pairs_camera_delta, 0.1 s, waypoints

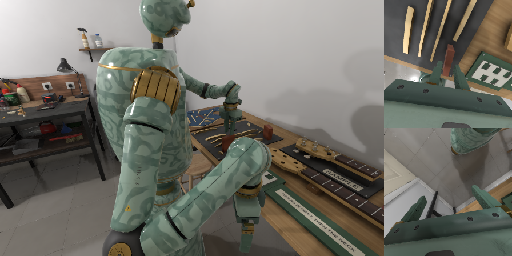R 127 249 462, 3 90 43, 8 -43 90, 110. L 190 15 900, 4 91 42, 57 32 -76, 28. Base. Camera 511, -4 -91 -42

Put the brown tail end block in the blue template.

R: position x=+0 y=+1 z=+0 | L: position x=+0 y=+2 z=+1 rotation rx=+0.0 ry=-0.4 rz=-0.1 | base forward=+0 left=+0 turn_left=+0.0
